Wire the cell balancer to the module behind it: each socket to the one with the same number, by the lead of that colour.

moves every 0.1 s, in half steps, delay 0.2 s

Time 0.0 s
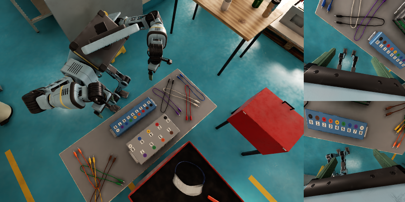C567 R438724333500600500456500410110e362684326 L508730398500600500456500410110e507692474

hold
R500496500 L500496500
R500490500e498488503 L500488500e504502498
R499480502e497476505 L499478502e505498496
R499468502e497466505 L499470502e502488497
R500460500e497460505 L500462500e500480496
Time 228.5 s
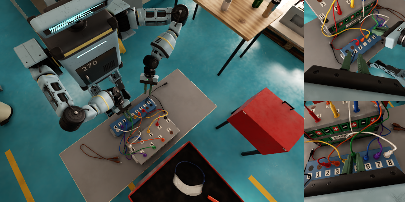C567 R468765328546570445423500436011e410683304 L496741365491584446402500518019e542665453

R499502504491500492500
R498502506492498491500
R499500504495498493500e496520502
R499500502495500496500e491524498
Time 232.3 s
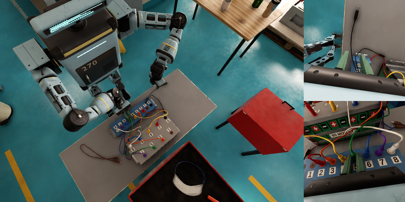C567 R467772329550561439422500437011e408697306 L511757387497600498562501422035e542679456

L512512510486446507500e493502543
L512510510488446505500
L514510509486444504500
L514512509486444504504
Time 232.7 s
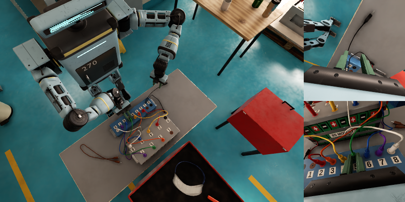C567 R467772329550561439422500437011e408697306 L513759389493599487588500453038e541681466

L515512510486444501500
L517510511486444499500
L517510511486444499500
L517510511486444499500
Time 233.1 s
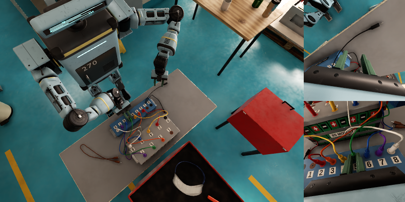C567 R467772329550561439422500437011e408697306 L516761391499597475600500494042e539682474

L518510512485444496500
L518510512487446494504
L520512514488444493500
L520510514488444490500e501512493
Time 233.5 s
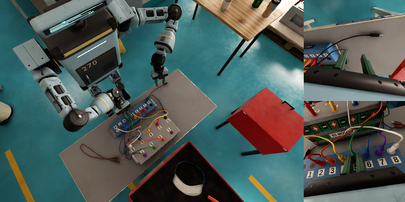C567 R467772329550561439422500437011e408697306 L520763394513594467593500536042e537684480

L520510514488444490500
L519510515490444490500
L519512518492444488500
L519510518492444488504
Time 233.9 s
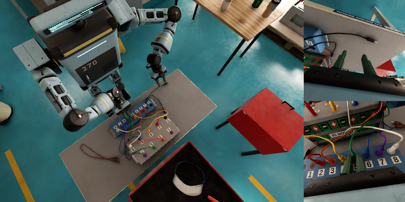C567 R467772329550561439422500437011e407697306 L524765397533589468571500571046e536687479

L519510521493444486500
L519510521496444486504
L516510521496444486500e501532454
L515508520499446486500e501528454
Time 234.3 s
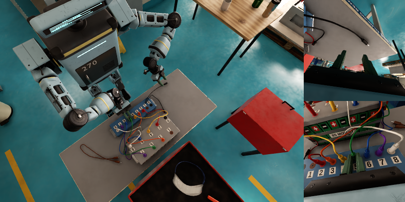C567 R467772329550561439422500437011e407697306 L528768401552583481536500593050e537694474

L513508519500452487500
L510512516500462490500
L507524511501476493500
L503532505501490498500
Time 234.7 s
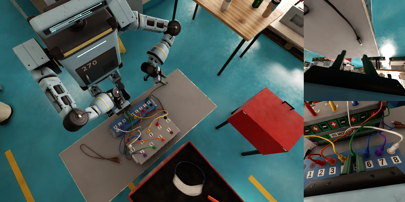C567 R467772329550561439422500437011e407697306 L531769405563577502496500600050e537701465

L502526501500496500500
hold
hold
hold
